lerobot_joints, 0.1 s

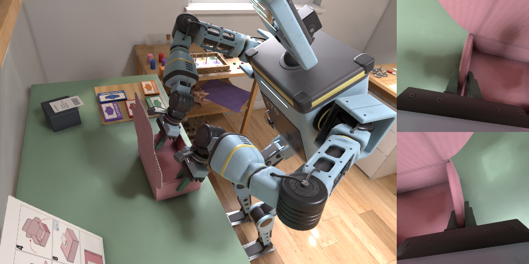R joints 139 23 -126 107 -112 55 -89, 559 -105 22, 43 3 -90, 4 -100 -1, 9. L joints 121 33 -100 112 -120 79 -93, 543 120 48, 43 2 -90, 4 -100 -1, 19. Torso joints 340. Base. Camera 750 637 760, -33 -68 -65, -93 35 10
{"right_j1.pos": 138.6, "right_j2.pos": 23.2, "right_j3.pos": -125.8, "right_j4.pos": 107.4, "right_j5.pos": -112.2, "right_j6.pos": 54.8, "right_j7.pos": -88.5, "right_grip.pos": 8, "left_j1.pos": 121.3, "left_j2.pos": 32.9, "left_j3.pos": -99.8, "left_j4.pos": 112.4, "left_j5.pos": -120.1, "left_j6.pos": 78.8, "left_j7.pos": -93.0, "left_grip.pos": 17, "t1.pos": 340.3, "forward.pos": 0.0, "left.pos": 0.0, "turn_left.pos": 0.0}

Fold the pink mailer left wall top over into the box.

{"right_j1.pos": 138.6, "right_j2.pos": 23.4, "right_j3.pos": -126.1, "right_j4.pos": 107.7, "right_j5.pos": -113.1, "right_j6.pos": 54.7, "right_j7.pos": -88.3, "right_grip.pos": 0, "left_j1.pos": 122.1, "left_j2.pos": 32.4, "left_j3.pos": -100.0, "left_j4.pos": 112.0, "left_j5.pos": -119.2, "left_j6.pos": 80.7, "left_j7.pos": -93.7, "left_grip.pos": 9, "t1.pos": 340.2, "forward.pos": 0.0, "left.pos": 0.0, "turn_left.pos": 0.0}
